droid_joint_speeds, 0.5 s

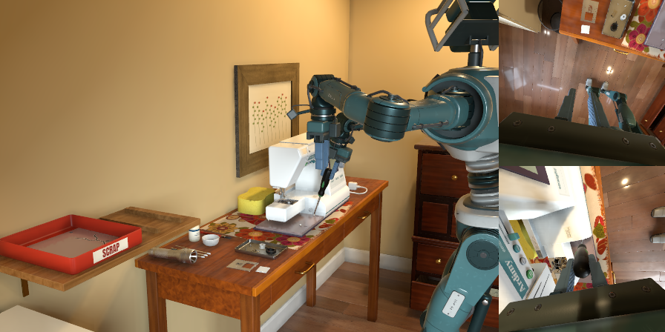R joints 71 36 -83 99 -123 82 -27, 520 -146 950, 31 -3 -95, -95 -1 -31, 25. L joints 92 77 -80 123 97 -99 46, 358 328 1095, 1 0 -100, 1 -100 0, 24. Torso joints 469. Base. Camera -138 1598 1382, 48 -85 -21, -87 -49 -2

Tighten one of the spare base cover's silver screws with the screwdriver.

[-0.26, -0.05, 0.34, 0.00, -0.17, 0.19, 1.91, 1.00, 0.00, 0.00, 0.00, 0.00, 0.00, 0.00, 0.00, 0.77, 0.000, 0.000, 0.000, 0.000]
